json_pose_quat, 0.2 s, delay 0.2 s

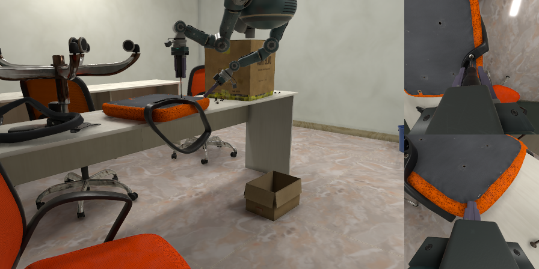R 305 131 832, 46 53 -71, 76 -65 0, 0. L 240 357 961, 0 0 -100, -97 -26 0, 30. Camera -1031 1351 1075, 72 -64 -25, -67 -74 -1
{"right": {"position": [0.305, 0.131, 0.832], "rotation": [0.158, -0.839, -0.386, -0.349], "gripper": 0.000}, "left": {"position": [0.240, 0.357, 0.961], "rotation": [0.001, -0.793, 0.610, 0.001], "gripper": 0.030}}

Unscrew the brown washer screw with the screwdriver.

{"right": {"position": [0.304, 0.131, 0.822], "rotation": [0.154, -0.843, -0.387, -0.341]}, "left": {"position": [0.241, 0.356, 0.960], "rotation": [0.002, -0.792, 0.610, 0.001], "gripper": 0.000}}
